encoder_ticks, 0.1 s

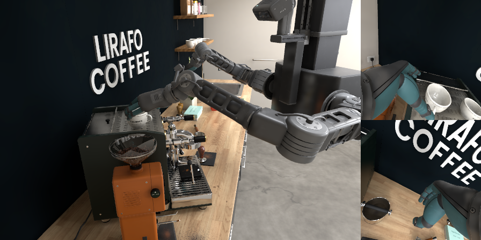R joints 116 110 -85 129 -110 99 -126, 347 -538 422, 0 1 -100, 73 -69 -1, 44, tips 15 18 124, 21 76 125, 4 76 125, -12 77 122. L joints 93 22 -76 84 60 -52 96, 668 -85 488, 16 -75 -65, -99 -16 -6, 96, tips 15 12 123, 21 -106 124, 4 -106 125, -13 -107 122. Torso joints 516. Base. Camera 814 801 800, -28 -88 -38, -95 32 -4
3365,3299,1082,3512,791,3171,615,44,15,18,124,21,76,125,4,76,125,-12,77,122,3106,2295,1183,3005,2726,1458,3136,96,15,12,123,21,-106,124,4,-106,125,-13,-107,122,516,0,0,2048

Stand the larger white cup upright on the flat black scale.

3357,3392,1016,3531,693,3159,676,44,15,17,124,21,76,125,4,76,125,-12,77,122,3077,2284,1191,3007,2688,1489,3207,96,15,12,123,21,-106,124,4,-106,125,-13,-107,122,517,0,0,2048
